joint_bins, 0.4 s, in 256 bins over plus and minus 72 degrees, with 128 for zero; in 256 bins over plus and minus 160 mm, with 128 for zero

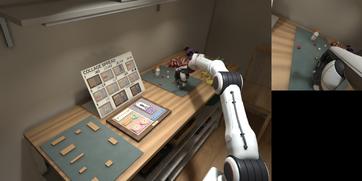R joints 48 51 56 3 45 -36, 655 -579 22, 0 0 -100, 84 -54 0, 5, tips 25 48 155, 26 86 157, 9 62 105, -14 57 94, -31 55 85. Torso joints 379. Base. Camera 76 600 790, 54 -64 -54, -75 -66 3

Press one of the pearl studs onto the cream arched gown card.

128 129 129 130 125 128 9 128 128 128 128 128 128 128 128 128 128 128 128 128 128 128 128 128 128 128
